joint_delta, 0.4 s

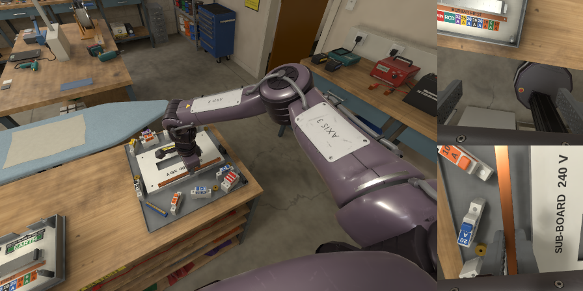R joints 92 10 -120 69 -63 12 -127, 551 -71 980, 0 0 -100, 99 14 0, 11. L joints 5 128 -8 117 -69 32 132, 367 429 1221, 0 0 -100, 22 -98 0, 110. Torso joints 888. Base. Head -21 49. Camera 130 -28 1597, 61 -23 -75, -35 -94 0

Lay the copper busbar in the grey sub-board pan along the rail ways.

R501496501499498500502489 L502499495497501500495500 B509544566
